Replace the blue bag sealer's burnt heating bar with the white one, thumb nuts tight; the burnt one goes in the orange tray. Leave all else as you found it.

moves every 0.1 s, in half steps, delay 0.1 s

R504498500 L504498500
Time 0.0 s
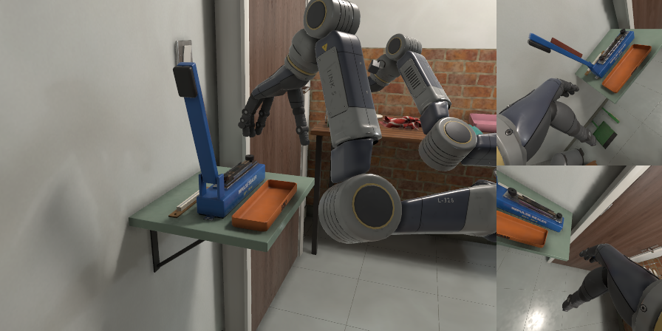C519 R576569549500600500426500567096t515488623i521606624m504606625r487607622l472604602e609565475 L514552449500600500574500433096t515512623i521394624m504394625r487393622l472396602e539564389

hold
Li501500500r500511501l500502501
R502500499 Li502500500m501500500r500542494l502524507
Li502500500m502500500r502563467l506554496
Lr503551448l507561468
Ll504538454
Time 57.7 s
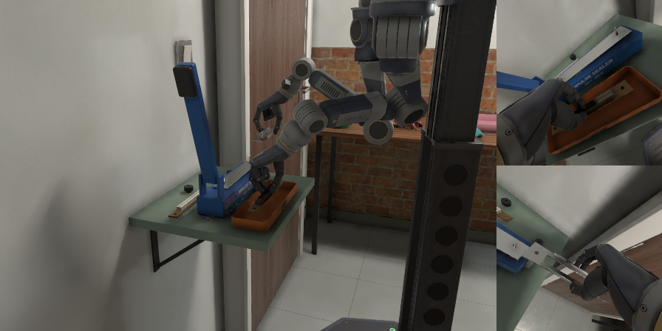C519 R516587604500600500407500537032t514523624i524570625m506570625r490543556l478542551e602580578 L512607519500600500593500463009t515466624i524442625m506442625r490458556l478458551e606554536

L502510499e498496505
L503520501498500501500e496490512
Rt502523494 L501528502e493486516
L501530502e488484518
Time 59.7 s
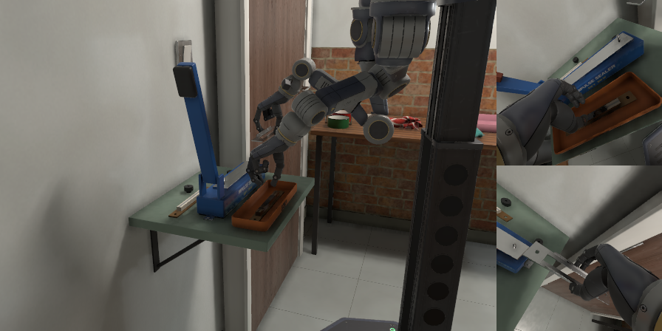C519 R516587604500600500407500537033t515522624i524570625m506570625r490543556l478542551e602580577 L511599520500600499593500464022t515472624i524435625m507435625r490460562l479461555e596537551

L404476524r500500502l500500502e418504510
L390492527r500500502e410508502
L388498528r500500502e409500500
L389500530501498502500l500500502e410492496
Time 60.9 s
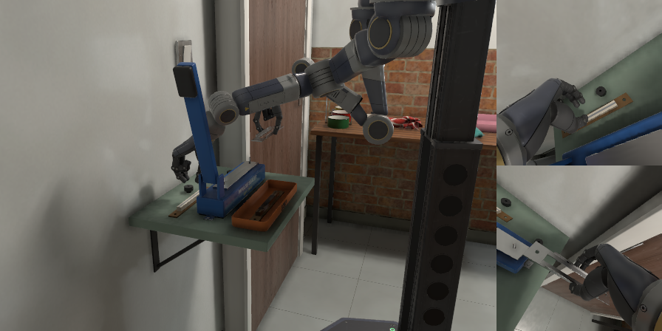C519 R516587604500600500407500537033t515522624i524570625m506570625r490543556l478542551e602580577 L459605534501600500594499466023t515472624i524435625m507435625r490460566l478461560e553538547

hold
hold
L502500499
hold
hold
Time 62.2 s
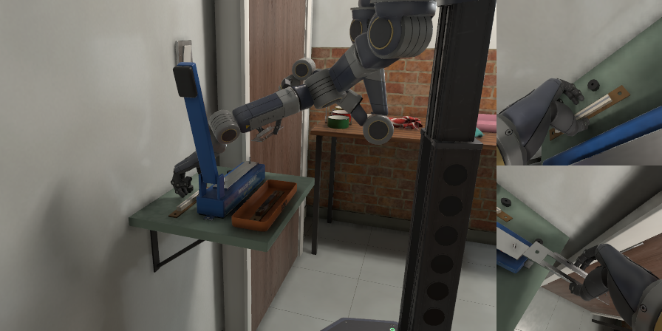C519 R516587604500600500407500537033t515522624i524570625m506570625r490543556l478542551e602580577 L459616534500600500593500464037t515479624i524427626m507427625r490460566l478461560e553544544

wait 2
Lt500492500i500509500m500508500
Lt500489500i500513500m500511500
Lt500489500i500513499m500512500
Lt500498500i499504499m500505500
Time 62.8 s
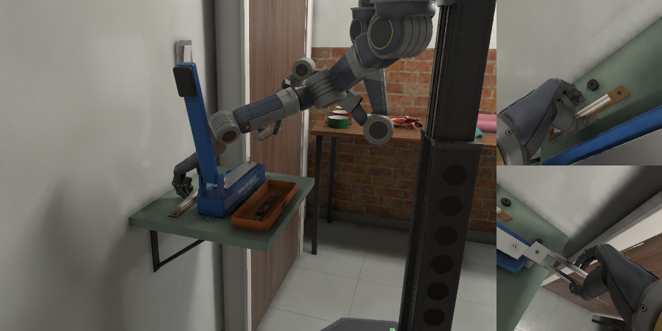C519 R516587604500600500407500537033t515522624i524570625m506570625r490543556l478542551e602580577 L459617534499600500593500464025t515473624i524434626m507433625r490460566l478461560e553544544

Lt501496499i499503499m499502499r500500499l501500499
Lt501490497i499505499m499504498r500500497l501500497
Lt502483495i499509498m499507497
L501496497r500500497l501500497
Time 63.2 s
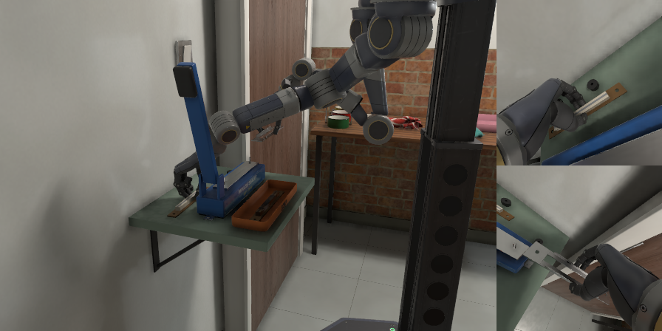C519 R516587604500600500407500537033t515522624i524570625m506570625r490543556l478542551e602580577 L459617534499600500593500464012t515467623i523440625m506440624r490460565l479461559e553544544

L501488497t501486495i498509497m500506498r500500497l501500497
L501476497m500507498r500500497e495484509
L504452498i498510497r500500497l500500498e495472515
L504430500t502486495m500507497r500500497l500500498
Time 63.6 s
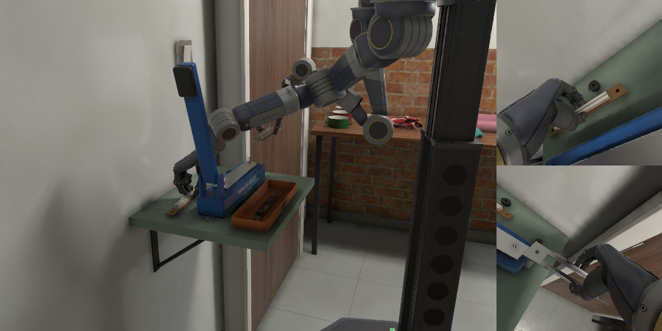C519 R516587604500600500407500537033t515522624i524570625m506570625r490543556l478542551e602580578 L458614534499600500593501464009t515465623i523441625m506441624r490460561l480461555e553542545

L509414505
L521410515i499509497r500499498l500499498
L544430534e543462530
L567460553501502497500e566474529
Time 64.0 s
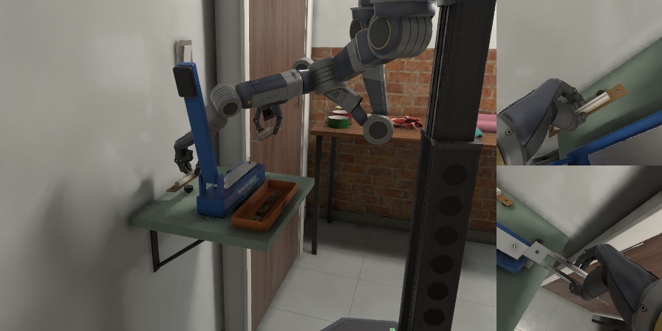C519 R516587604500600500407500537033t515522624i524570625m506570625r490543556l478542551e602580577 L461597535499600500593501464009t515466623i523442625m506441624r491460558l479460553e556535550

L582484557r499499499l500499499e583484524
L588496551500502500500e591490517
L588502531
L585504513r500498499l500499499
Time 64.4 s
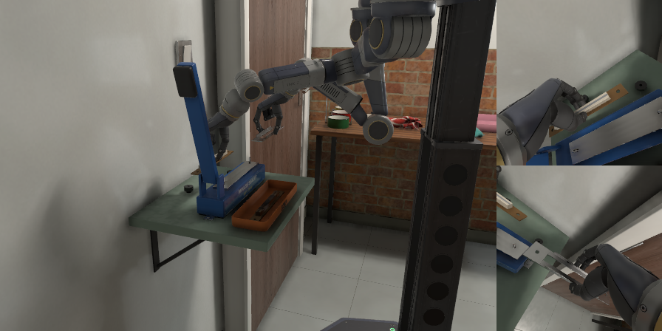C519 R516587604500600500407500537033t515522624i524570625m506570625r490543556l478542551e602580578 L477591548500600500593500463009t515466623i524442625m506441624r490459557l479459552e574530555

L565504501
L540502497
R501498497 L518500497
L506500498
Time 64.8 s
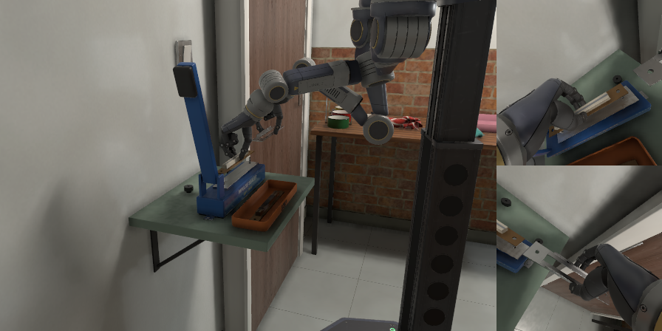C519 R517587604500600500407500537033t515522624i524570625m506570625r490543556l478542551e602580578 L492592549499600500593501463009t515466623i524442625m506441624r490457556l478458551e589532554

hold
hold
hold
Rt501524493i499491498 L502502499500498500500
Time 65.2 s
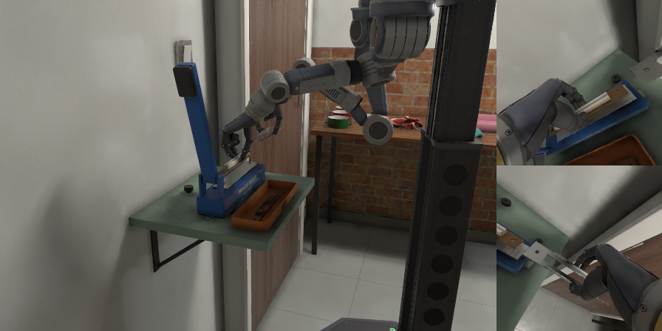C519 R516587604500600500407500537033t515522624i524570625m506570625r490543556l478542551e602580578 L492592549500600500593500463009t515466623i524442625m506441624r490457556l478458551e590532554

L500508500
L501510497
L501508497e498498501
L502506499
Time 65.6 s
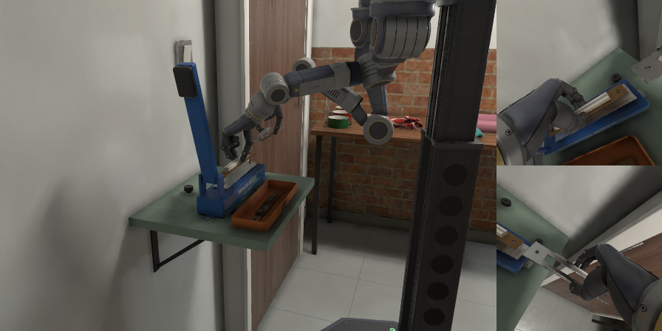C519 R516587604500600500407500537032t515522624i524570625m506570625r490543556l478542551e602580578 L492594549500600500593500464009t515466623i524442625m506441624r490457556l478458551e590532554

L502506499
L501508497
L501508497
hold
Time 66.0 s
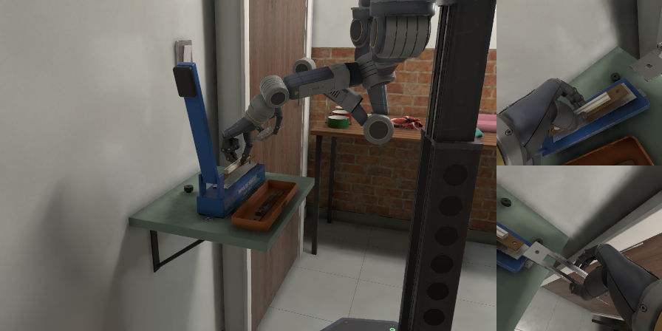C519 R516587604500600500407500537032t515522624i524570625m506570625r490543556l478542551e602580577 L492596550500600500593500464009t515466623i524442625m506441624r490457556l478458551e589532554

L503500497
hold
hold
L500504500
L499510503
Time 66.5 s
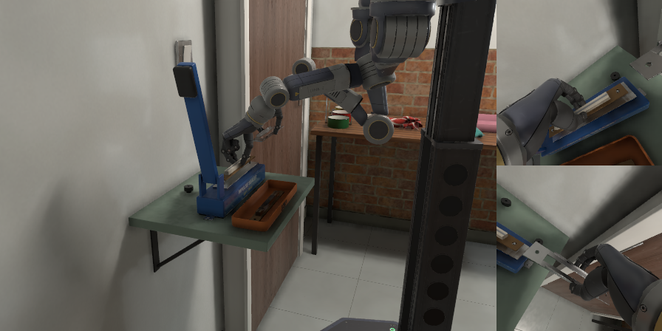C519 R516587604500600500407500537032t515522624i524570625m506570625r490543556l478542551e602580577 L492597550500600500593500464009t515466623i524442625m506441624r490457556l478458551e589533554

L498510501
L501506497
L506504493
L509502490
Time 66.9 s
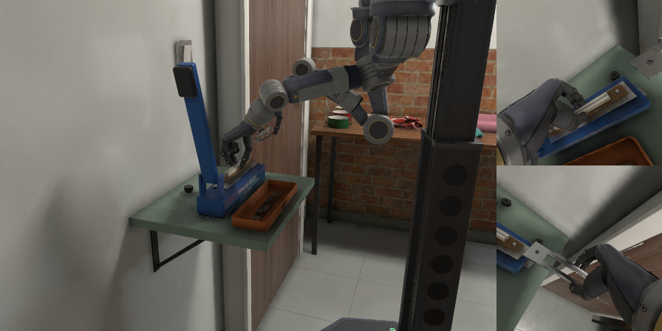C519 R516587604500600500407500537032t515522624i524570625m506570625r490543556l478542551e602580577 L492599550500600500593500464009t515466623i524442625m506442624r490457556l478458551e589534553

L506502493
L503502497
L499502503
L497504503
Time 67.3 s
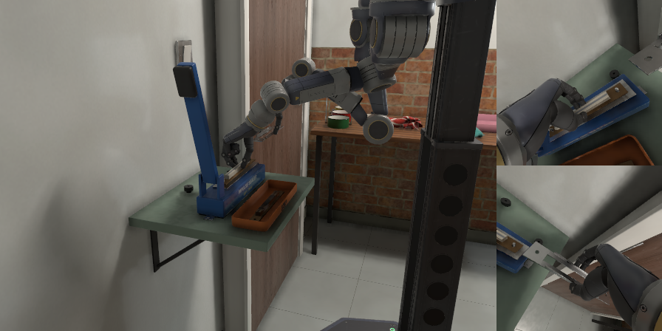C519 R516587604500600500407500537032t515522624i524570625m506570625r490543556l478542551e602580577 L492599549500600500593500464009t515466623i524442625m506441624r490457556l478458551e590535553

L500504500
L503504497
hold
Lt503486496i498510496
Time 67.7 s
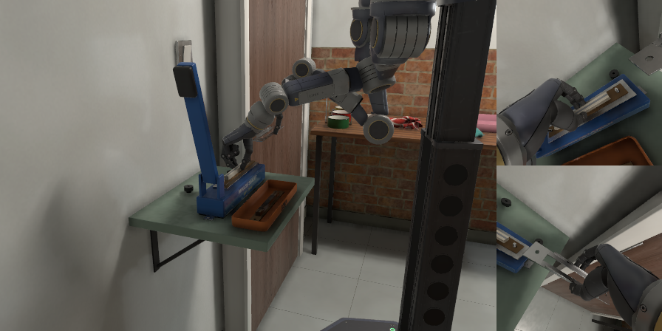C519 R516587604500600500407500537032t515522624i524570625m506570625r490543556l478542551e602580577 L492601550500600500593500464009t515466623i524442625m506441624r490457556l478458551e589535553

hold
hold
L504498498500498500500t501492498i499505499m500503499
Lt500500499i500499500m500499500
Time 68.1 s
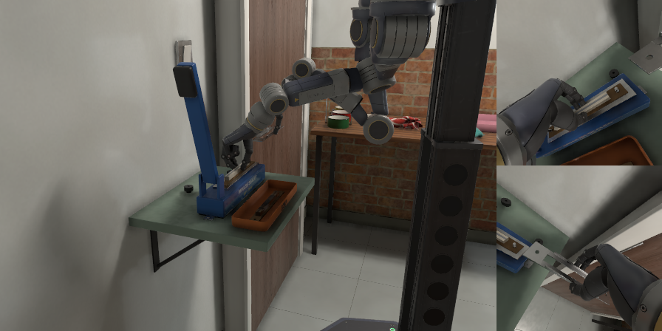C519 R516587604500600500407500537032t515522624i524570625m506570625r490543556l478542551e602580577 L492601550500600500593500464009t516466624i523442625m506442624r490457556l478458551e589536553

Lt500501499i500498500m500498500
L501496497t500502500i500497500m500497500
L501484497t500503500i500496500m500496500
L506470493500496500500t500508500i500490500m500492500r500501502l500501501
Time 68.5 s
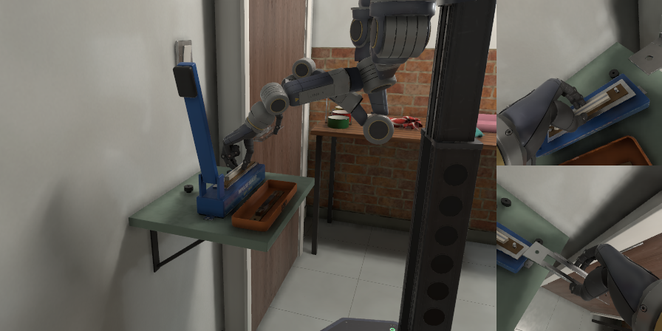C519 R516587604500600500407500537032t515522624i524570625m506570625r490543556l478542551e602580577 L492601550500600500593500464014t515468623i523440625m507440624r490457556l478458551e589535553

L521460483500478500500t500511501i500487500m500488501r500503503l501503503
R503498497 L536458466500466500500r500502506l500501504e539444512
R499498487 L536474425500482500500r500501504l500501503e522484502
R491500473 L525494386500504500500r500500503l500501506
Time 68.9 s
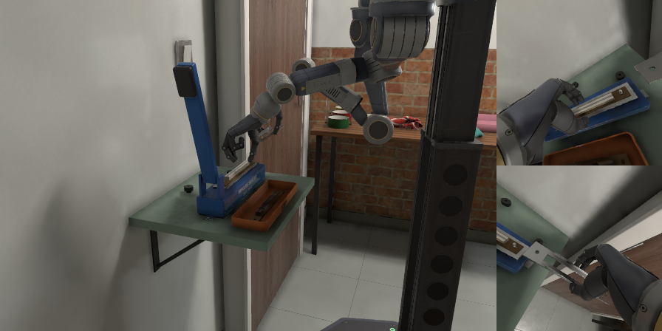C519 R516587604500600500407500537032t515522624i524570625m506570625r490543556l478542551e602580577 L496593546500600500598500478035t515478624i523428625m507428625r490460559l478460553e595527555

R478502451 L514500369500520500500r500500502
R467504429 L509500369500528500500r500500502
R459506411 L508500382500528500500r500500502e417576467
R457508401 L509500401500524500500r500500502e417560465
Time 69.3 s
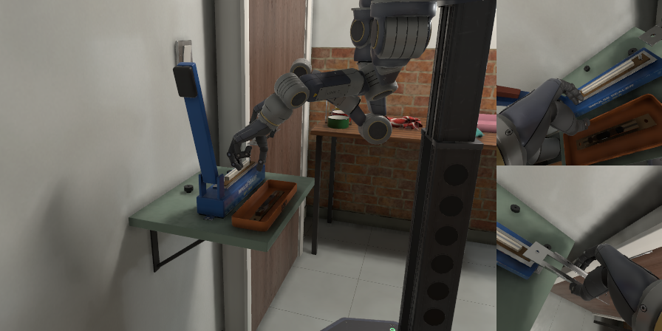C519 R512588594500600500407500537032t515522624i524570625m506570625r490543556l478542551e600581585 L500592519500600500595500467039t515480625i523426625m507427625r490460563l478461559e587542550

R458508396 L508500430500516500500r500500502
R455506395 L507500458499510498500r500500502
R454504393 L504500479
R456506393
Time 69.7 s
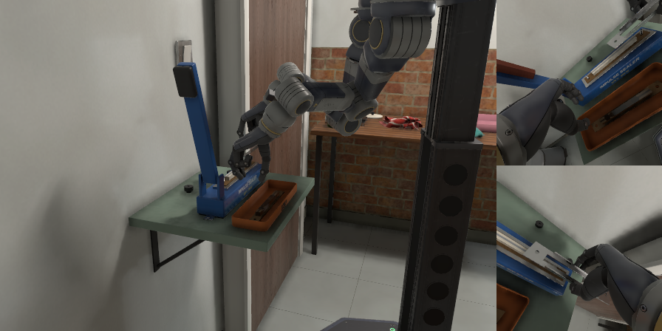C519 R501590572500600501407500537032t515522624i524570625m506570625r490543556l478542551e578578607 L501592503500600499589500455039t515480625i523426625m507427625r490460565l478461559e574553543

R463510405e410468476
R470514421
R481512447
R492508469
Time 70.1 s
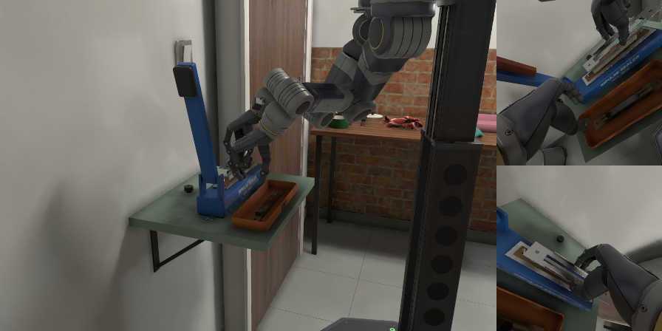C519 R493593551500600501407500537032t515522624i524570625m506570625r490543556l478542551e557571602 L501592502500600500589500455039t515480625i523426625m507427625r490460566l478461559e573553543

R497504488
hold
hold
hold
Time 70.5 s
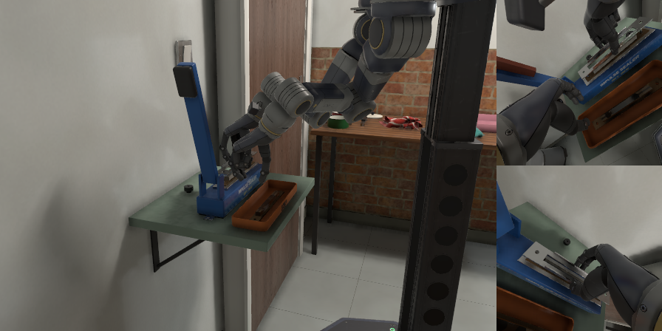C519 R491594547500600500407500537032t515522624i524570625m506570625r490543556l478542551e555570600 L501592502500600500589499455039t515480625i523426625m507427625r490460566l478461559e573553543

hold
R502504499
R502512499502498499500
R500512500
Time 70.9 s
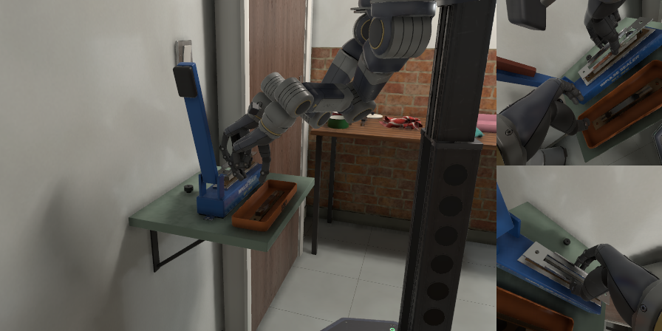C519 R491595547500600500407500537032t515522624i524570625m506570625r490543556l478542551e555570600 L501592502500600500589499455039t515480625i523426625m507427625r490460566l478461559e573553543

R500508500
R502506499
R502506499
R502506499
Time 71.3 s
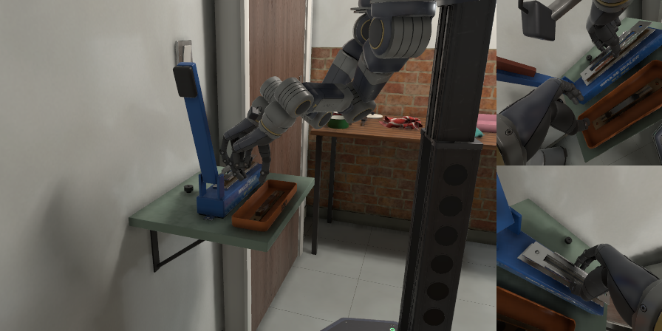C519 R491598547500600501407500536032t515522624i524570625m506570625r490543556l478542551e556571600 L501592502500600500589499455039t515480625i523426625m507427625r490460566l478461559e573553543

R502508499
R502506499
R502504499
hold
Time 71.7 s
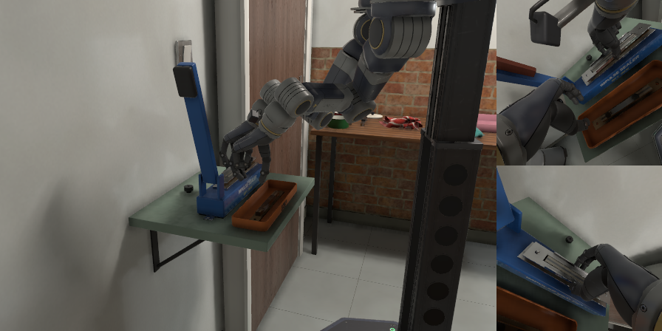C519 R491599547500600501407500536032t515522624i524570625m506570625r490543556l478542551e557571600 L501592502500600500589499455039t515480625i523426625m507427625r490460566l478461559e573553543

hold
hold
R502500504
R502504506
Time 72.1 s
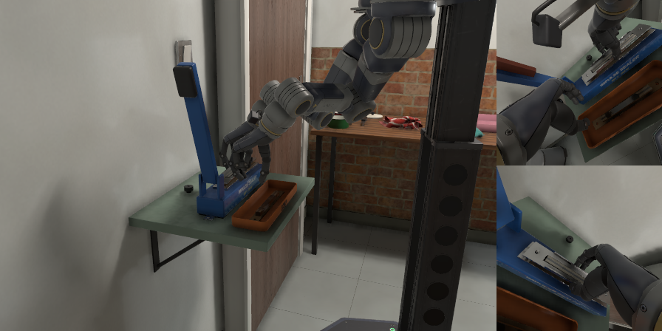C519 R491600547500600501407500536032t515523624i524570625m506570625r490543556l478542551e557571600 L501592502500600500589499455039t515480625i523426625m507427625r490460566l478461559e573553543

R503504501
R502504495
R503504492
R505502491
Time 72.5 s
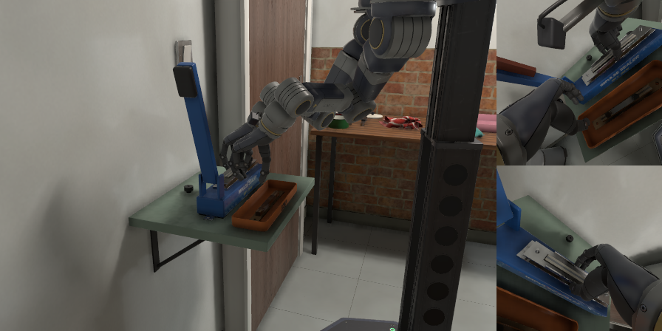C519 R491601547500600501407500536032t515523624i524570625m506570625r490543556l478542551e558572600 L501592502500600500589499455039t515480625i523426625m507427625r490460566l478461559e573553543

R503500497
R501500502
hold
hold
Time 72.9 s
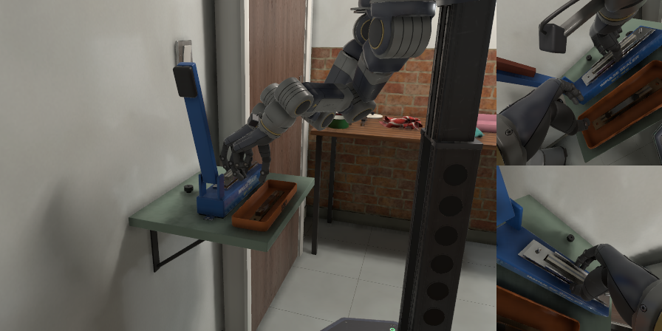C519 R491602547500600501407500536032t515523624i524570625m506570625r490543556l478542551e558572600 L501592502500600500589499455039t515480625i523426625m507427625r490460566l478461559e573553543

hold
Rt502518496i499493499m500489496 Lt500502500i500498500m500497500
Rt500506499i500498500m500496499
Rt500499500i500501500m500501500 Lt500502500
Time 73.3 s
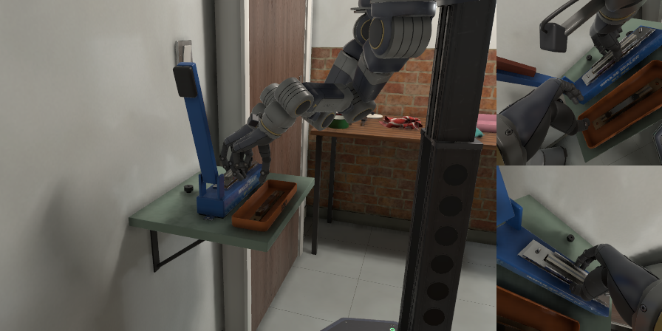C519 R491602547500600501407500536033t515522624i524570626m506570625r490543556l478542551e558572600 L501592502500600500589499455041t515481625i523425625m507425625r490460566l478461559e573553543

R502496499t500498500i500502500m500502500
R502484499t500497500i500503500m500503500
R502470504500496500500t500497500i500504500m500504500 L503500501
R498462527500480500500t500495500i500506500m500506500r500499502l500499501e506496530 L499500513501496502500
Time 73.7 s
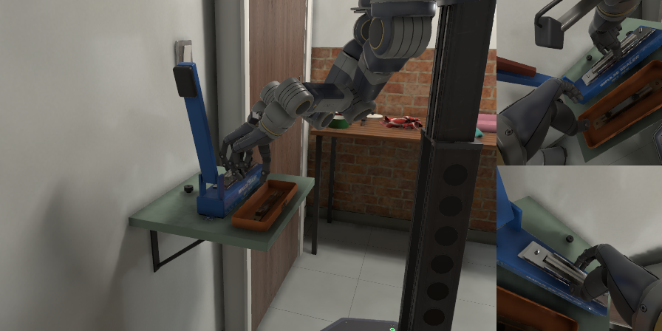C519 R491600547500600501407500536039t515519624i524573626m506573625r490543556l478542551e557571600 L501592502500600500589499455043t515482625i523424625m507424625r490460566l478461559e573553543

R493462552500460500500i500504500r500498506l501497503e528502553 L494498528501490502500
R492476575498442501500t500498500r500499504l501498505e556510564 L488498550500484500500
R489492591498430501500l501499503e568508567 L484498567500480500500
R486500598500424500500r500500502l500500502 L479496580500474500500
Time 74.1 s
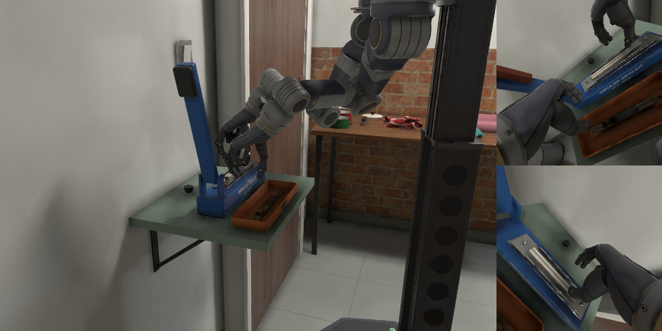C519 R489593560500600500400500502048t515515624i524578626m506578626r490541561l479539555e564572610 L499592510500600500593500463043t515482625i523424625m507424625r490460566l478461559e578548546

R486504603502420499500l500500502 L470498596500466500500
R487518590500430500500r500500502 L456500600500460500500
R492548555498456501500r500500502 L431500586498456501500
R497566525500478500500r500500502l501500502 L411500568498452501500
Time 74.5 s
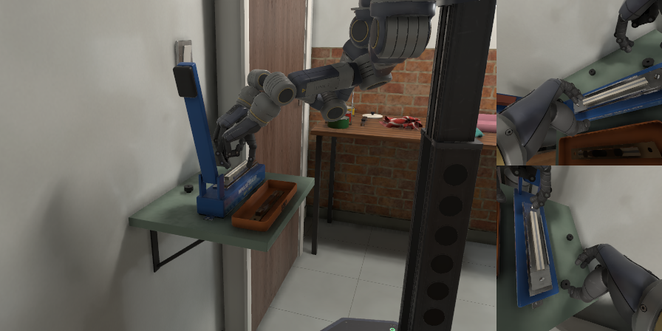C519 R485597581500600500413500451048t515515624i524578626m506578626r490541563l478539557e573569624 L490592531501600500599499490043t515482625i523424625m507424625r490460566l478461559e587533554

R500554506r500500502 L403498553501452502500
R501532497 L400498541501454502500
R503516497r500499501l500500501 L404504535501456502500
L408510533501456502500
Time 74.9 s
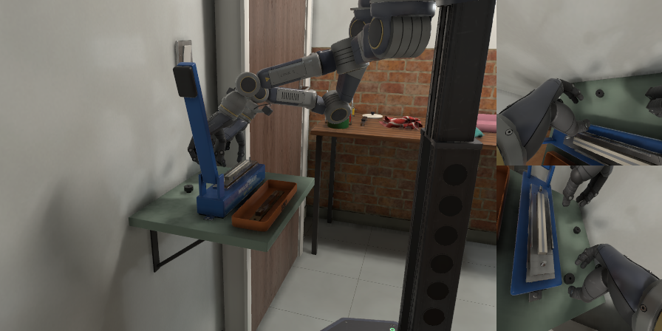C519 R485607582500600500416500445048t515515624i524578626m506578626r490541565l479539559e577571623 L468592544501600500597499525043t515482625i523424625m507424625r490460566l478461559e572523557

Rr500499501 L425528528499462503500
L457558515499476503500e439544467
L483568505501488502500e461538473
R503498497 L496552502503496501500e480526482
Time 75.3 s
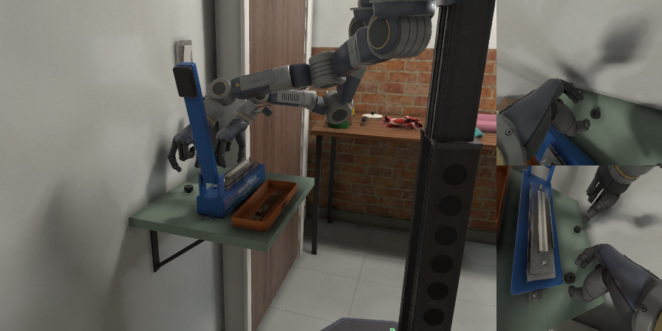C519 R485608583500600500416500445048t515515624i524578626m506578626r490540566l478539560e577571623 L454602549500600499589500547043t515482625i523424625m507424625r490460566l478461559e555532551

L502530499
L504510498
hold
hold
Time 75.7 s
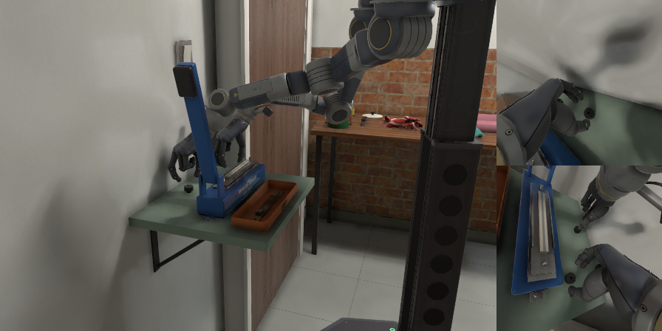C519 R485608582500600500416500445048t515515624i524578626m506578626r490540566l478539560e577572623 L454607549500600500588500547043t515482625i523424625m507424625r490460566l478461559e553536548

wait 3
R501498497 L503498497
hold
hold
R501508497500502500500t500502500i500498500m500498500 L501508497
R501518497500506500500t501505499i500497499m500497499r500500499 L503520497
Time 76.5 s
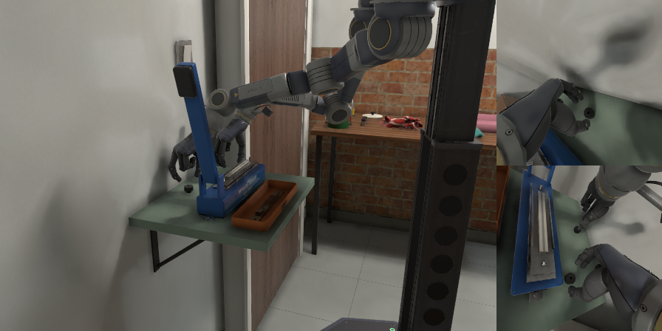C519 R485608582500600500416500446048t515515624i524578626m506578626r490540566l478539560e577571623 L454608549500600500588500547043t515482625i523424625m507424625r490460566l478461559e553536548

R502526499501510502500t500502500i500499500m500498500r500501500 L506528498
R500530500501512502500r501500500e514508488 L504530498
R502526499500508500500r500500501e508502493 L504524498
R502518499500504500500e503502497 L503516497
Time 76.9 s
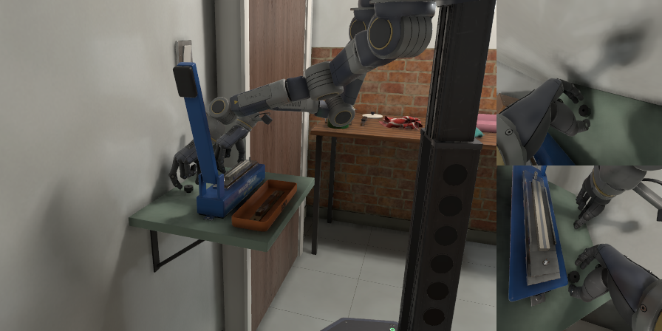C519 R485614583500600500412500452043t515518624i524576626m506576625r490540566l479539560e580573620 L454614549500600500588500547043t515482625i523424625m507424625r490460566l478461559e552539546

L501508497500500500500
hold
R501498497
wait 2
R504498498t500504500i500495500m500495500 L502498499t500495500i500504500m500504500
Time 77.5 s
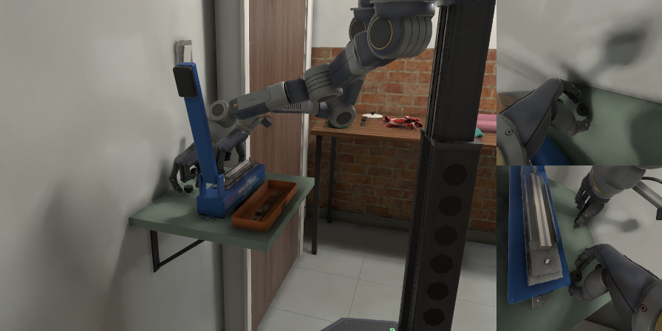C519 R484616583500600500412500453044t515518624i524577626m506576625r490540566l479539560e580574619 L454616549500600500588500547043t515482625i523424625m507424625r490460566l478461559e552540545

Rt500512500i500487500m500488500 L503498501t500487500i500512500m500512500
Rm500488500 Lt500488500i500512500m500512500
Rt500502499i500498499m500498499r500500499 Lt500496499i500502499m500502499
Rt501508498i499496498m500496498r500500498l500500499 Lt501491498i500504499m499504499r500500498l501499499
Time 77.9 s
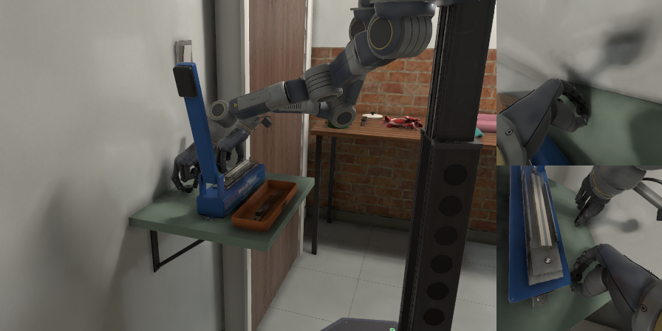C519 R485616583500600500412500453023t515527624i524565626m506566626r490540566l479539560e580574619 L454616549500600500588500547023t515472625i523434626m507434626r490460566l478461559e552540545

Rt501514496i499493498m500493497r500500497l501500497 L501496497t501484495i499506498m499506497r500500497l501499497
R502490499t502518495i499490498m500491497r500500497 L501488497t501482495i499509498m499509497
R502478499r500500497l501501497 L503474497i499509498m500508497r500500497l501500497
R501456497i499493498m499492497r500500497l501500497 L504450498r500500497
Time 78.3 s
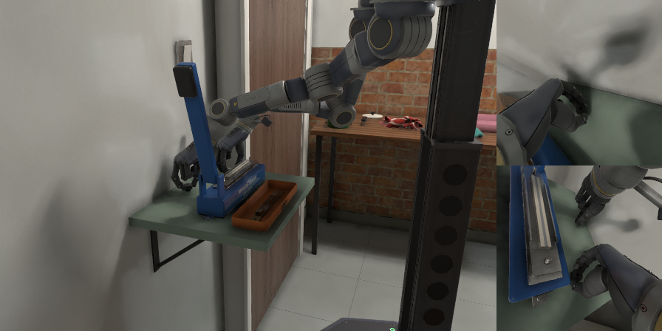C519 R485615583500600500412500453019t516530623i524563625m507565625r490540563l479539557e580574619 L454614549500600500588500547020t515469624i523434625m506434625r490460563l479460557e552540546

R503436497500498500500t501515496r500500497l500500498 L503428497i499510497l500500498e507460523
R505418496r500500497l500500498 L506410493500498500500r500500497l500500498e511450526
R508408493500494500500r500501497l500500498 L512404487500492500500e519448525
R527420476500478500500 L536424466500478500500i499509498r500499497l500499498
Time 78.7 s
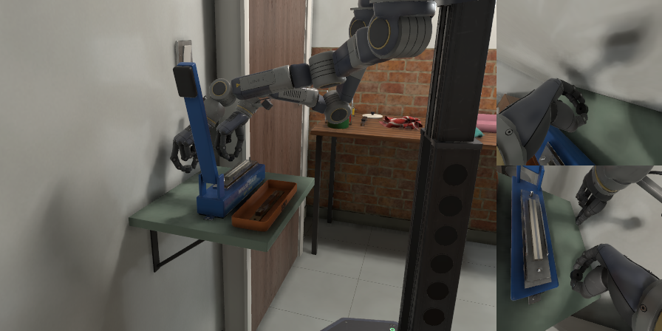C519 R485599582500600500413500452019t516530624i524563625m506565625r490540560l479540554e577571623 L455597549500600500587500549020t515469624i524435625m506435625r490460560l479460554e555532550

R548440459500458500500r500501498l500501498 L562454445500464500500
R561466447500440500500 L575478431500456500500
R564488444500430500500 L579492425499452498500t502484495r499499498l500499498e546506507
R544498460500420500500t500515495r500501499l500501499 L578498425499448498500e536504505
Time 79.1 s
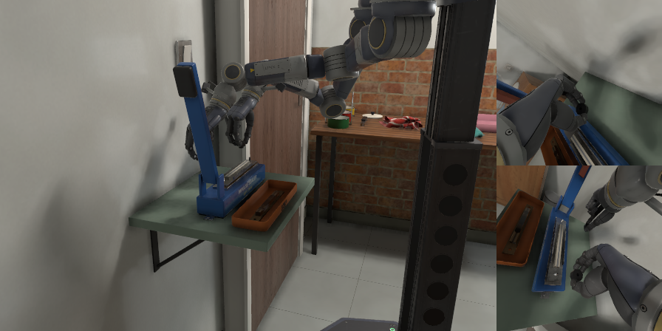C519 R496588573499600500435499424019t516530624i524563625m506565625r490541557l478540552e574567628 L468588537500600500571500571020t515469624i524435625m506435625r490459558l479459552e565528555

R522502480499414498500 L572500432500442500500e525502503
R506502493499412498500 L549502452499428498500i498509497r500498499e488500498
R501500497500414500500r499501499 L526502474499420498500e452498494
R499500498500418500500 L510502487497436499500e447496491
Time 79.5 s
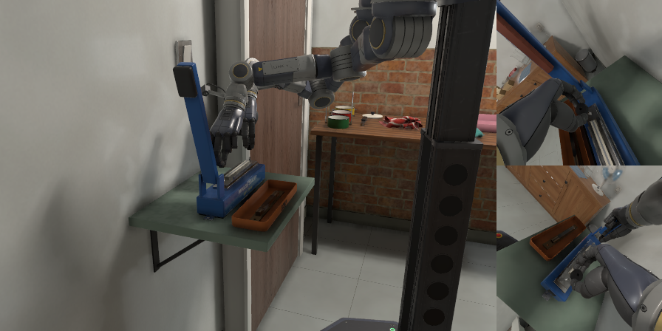C519 R500589570500600500496500400019t515530623i524563625m506565625r490542557l478541551e563560632 L482588525500600501529499596020t515469624i524435625m506435625r490458556l478458551e570528555

R501500497500422500500 L503502492498458501500e456496492
R503498497500442500500 L502500495500478500500
R503498497500464500500
R504498498500482500500
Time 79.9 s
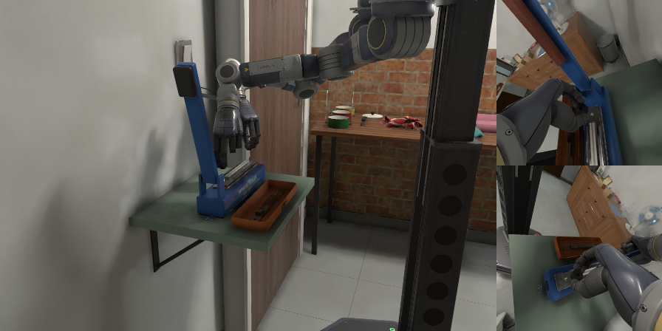C519 R500589570500600500545500411019t515530623i524563625m506565625r490542556l478541551e550551630 L482588524500600500501500600020t515469624i523435625m506435625r490457556l478459551e562527554

hold
hold
hold
hold
hold
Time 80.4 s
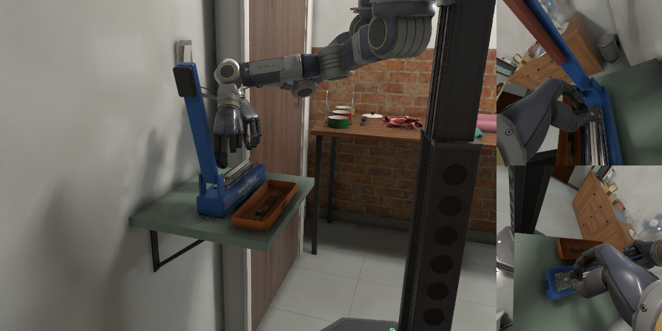C519 R500589570500600500549500413019t515530623i524563625m506565625r490542556l478541551e548550629 L482588524500600500502500600020t515469624i523435625m506435625r490457556l478459551e562527554

hold
R502512499 L503512501
R503526501 L502524504
R503526501 L501526502
R502520499 L499520498
